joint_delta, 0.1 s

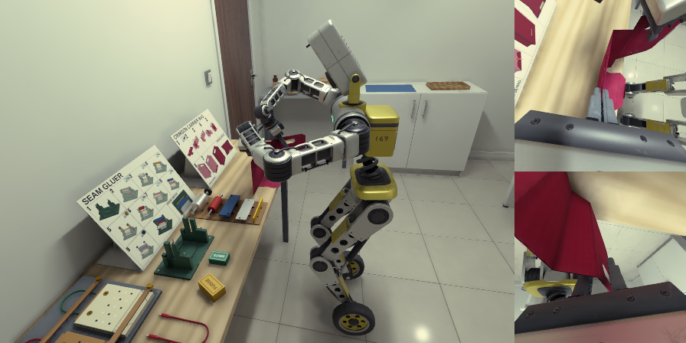R joints 112 32 -118 105 -55 93 41, 329 -161 136, -47 -19 -86, 37 -93 0, 26. L joints 85 38 -84 101 -72 63 -37, 437 19 155, -5 -60 -80, -100 8 0, 1. Torso joints 366. Base. Camera 194 1159 707, 19 -86 -48, -98 -17 -7

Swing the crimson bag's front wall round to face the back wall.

R499497501495492508481496 L500500499500499501500499 B500500500
